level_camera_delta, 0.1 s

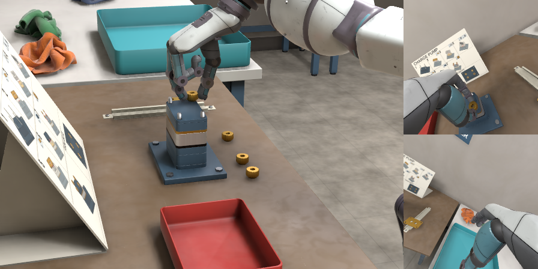R 58 140 1794, 0 100 0, -99 0 -13, 119, tips 21 -14 152, 30 130 154, 6 130 155. L -14 451 1230, 0 100 2, 94 0 35, 7, tips 21 -38 153, 26 -76 155, 9 -56 78. Camera 585, 0 40 92, 100 -1 0

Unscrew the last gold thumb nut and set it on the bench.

R499500500500500500500 L500500501499458500493t504485496i500513496m500500500
